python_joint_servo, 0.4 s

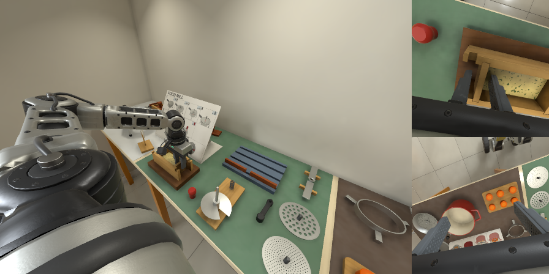R joints 10 130 22 109 -40 103 -151, 282 -321 432, 0 0 -100, 0 100 0, 110. L joints 82 97 -99 113 84 -74 25, 304 458 76, 0 0 -100, -14 99 0, 30. Torso joints 474. Base. Head 48 34. Camera 99 66 504, 55 62 -56, 74 -67 0
right.servo_j([0.179, 2.269, 0.383, 1.901, -0.704, 1.790, -2.634])
right.gripper.move(0.110)
left.servo_j([1.428, 1.689, -1.723, 1.973, 1.469, -1.297, 0.433])
left.gripper.move(0.030)
torso.move(0.474)
base.move(0.000, 0.000, 0.000)
head.move(0.838, 0.594)

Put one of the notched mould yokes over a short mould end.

left.servo_j([1.447, 1.699, -1.684, 1.988, 1.487, -1.350, 0.421])
head.move(0.835, 0.594)
